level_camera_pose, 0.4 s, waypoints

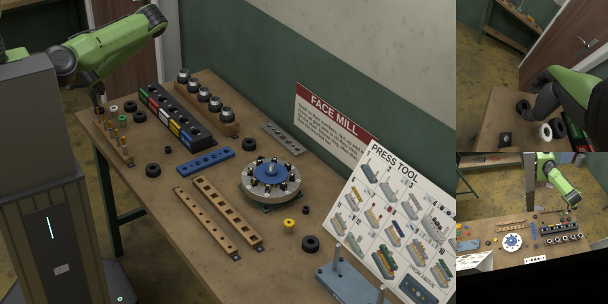R -501 1213 1839, 2 99 12, -18 -11 98, 50, tips 15 14 124, 23 79 125, 7 79 125, -10 41 66. Base. Camera 2063, 0 62 78, 100 1 0
R375803710502599512482489598050t500500500i500500500m500500500r500500500 B500500500

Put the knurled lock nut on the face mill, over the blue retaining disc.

R375811710500600502474498597049t500502500
